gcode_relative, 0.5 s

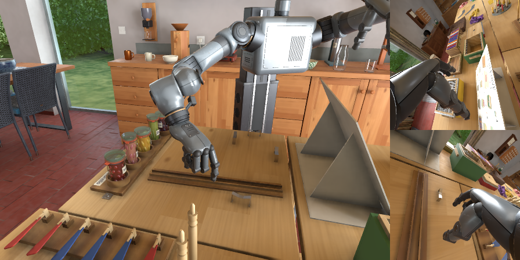R 604 -529 90, -1 0 -100, 87 49 0, 48, tips 17 2 123, 28 90 125, 6 44 75, -13 40 66. L 589 -44 384, 0 0 -100, -100 0 0, 96, tips 17 13 122, 29 -106 123, 6 -107 125, -18 -107 121. Base. Camera 1136 -672 458, -88 22 -41, 25 97 0

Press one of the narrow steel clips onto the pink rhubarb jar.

T1 G91 G1 X47.3 Y87.0 Z-24.6 A-0.1 B-0.3 C13.9 S48.3
